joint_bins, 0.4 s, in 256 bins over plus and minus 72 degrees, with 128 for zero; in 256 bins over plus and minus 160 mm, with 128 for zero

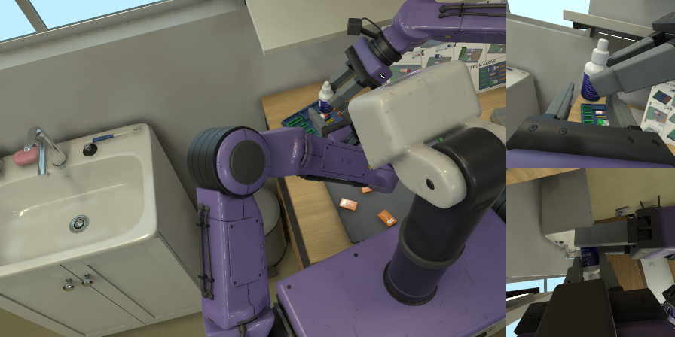R joints 162 48 27 114 7 -54 128, 471 -121 1175, 15 74 -65, -98 19 -1, 30. L joints 138 -13 64 111 -94 -104 -15, 472 -109 1134, 99 -2 -17, -2 -100 0, 56. Torso joints 768. Base. Camera -71 197 1827, 56 -12 -82, -39 -91 -14

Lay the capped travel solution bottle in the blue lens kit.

128 128 128 128 128 128 128 55 139 133 140 144 146 121 141 159 128 128 128 128
